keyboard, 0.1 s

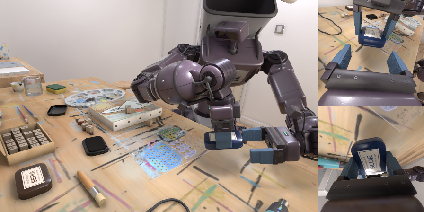R 192 272 491, 23 97 -1, 18 -3 98, 70. L 270 288 478, -95 24 19, 18 -2 98, 94. Camera 382, 2 37 93, 100 -6 0

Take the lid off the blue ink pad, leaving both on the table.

R> x10 L> a6 f1 w1
